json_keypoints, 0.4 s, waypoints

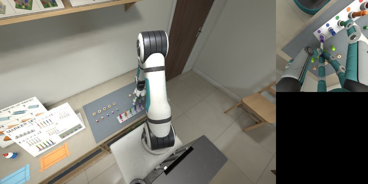R 443 -166 185, -1 0 -100, 100 0 -1, 3, tips 0 -9 145, 88 -29 145, 6 7 145, -7 8 146, -90 -29 145. Base. Camera 5 145 1000, 50 -33 -80, -55 -84 0
{"arm": {"points": [444.0, -165.9, 305.5, 431.6, -165.5, 185.6, 454.8, -165.5, 185.4], "thumb": [0.0, -9.0, 145.3], "index": [88.3, -28.8, 145.3], "middle": [5.8, 7.1, 145.2], "ring": [-6.5, 8.3, 146.1], "little": [-90.2, -29.2, 144.9]}, "base": [0.0, 0.0, 0.000]}

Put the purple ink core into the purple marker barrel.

{"arm": {"points": [442.5, -164.7, 270.6, 432.1, -164.5, 150.6, 452.1, -164.5, 150.5], "thumb": [0.0, 6.7, 134.7], "index": [90.1, -29.7, 144.7], "middle": [-2.7, -1.6, 138.1], "ring": [2.9, -4.7, 135.8], "little": [-90.2, -29.1, 145.0]}, "base": [-0.2, 0.2, 0.000]}
